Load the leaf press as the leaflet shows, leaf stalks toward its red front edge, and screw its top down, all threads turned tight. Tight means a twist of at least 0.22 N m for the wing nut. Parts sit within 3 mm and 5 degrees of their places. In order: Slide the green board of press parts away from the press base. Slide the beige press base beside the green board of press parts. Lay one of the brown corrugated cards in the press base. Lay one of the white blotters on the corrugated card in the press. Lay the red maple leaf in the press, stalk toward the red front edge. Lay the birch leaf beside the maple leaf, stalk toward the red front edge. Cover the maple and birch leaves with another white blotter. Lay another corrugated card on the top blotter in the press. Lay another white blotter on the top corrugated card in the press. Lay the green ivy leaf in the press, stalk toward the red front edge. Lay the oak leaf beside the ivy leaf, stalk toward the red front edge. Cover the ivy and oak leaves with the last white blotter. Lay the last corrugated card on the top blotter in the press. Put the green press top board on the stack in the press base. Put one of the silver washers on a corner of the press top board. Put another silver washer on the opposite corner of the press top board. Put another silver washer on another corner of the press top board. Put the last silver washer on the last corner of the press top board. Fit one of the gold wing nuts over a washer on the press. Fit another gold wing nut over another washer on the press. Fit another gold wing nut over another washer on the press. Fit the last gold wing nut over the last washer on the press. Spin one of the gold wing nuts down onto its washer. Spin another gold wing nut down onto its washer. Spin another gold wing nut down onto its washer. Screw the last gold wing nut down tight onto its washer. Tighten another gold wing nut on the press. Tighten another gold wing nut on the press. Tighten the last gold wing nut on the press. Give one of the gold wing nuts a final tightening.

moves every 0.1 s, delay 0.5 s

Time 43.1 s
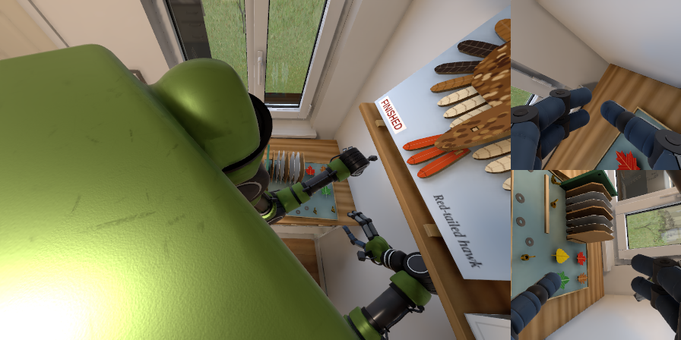C558 R587663293464537586500408540065t500458646i512541647m488541647e542653201 L613661369530548582549566443010t500514645i512487646m488487647e511650303 E564559

R500500499 B496498500
B486493500
B474488500
B469485500
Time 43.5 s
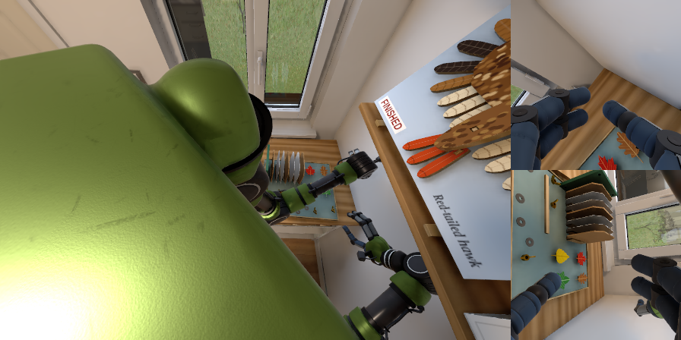C558 R587663293464537586500408540065t500458646i512541647m488541647e543653201 L615661368530548582552564444012t500515645i512486647m488486647e513649303 E564559

B475488500
B488494501
B498500507
B502502517
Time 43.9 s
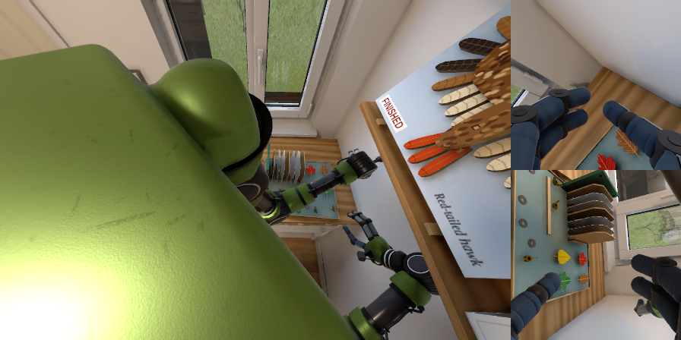C559 R586663292464537585501408540065t500458646i512541647m488541647e542653200 L614662367530548582552564443012t500515645i512486647m488486647e511649302 E564559

B503504530
B504505541
B504505552
B503505561
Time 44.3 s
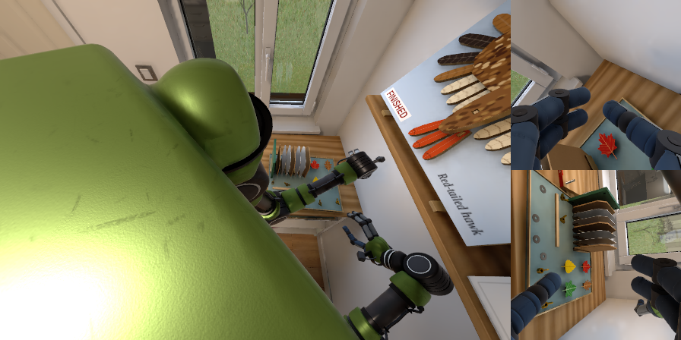C558 R589662294465537586500408539065t500458646i512541647m488541647e545653205 L617660370530547583552565444012t500515645i512486647m488486647e515649306 E564559

B503506568
B504508574
B505508580
B505509583
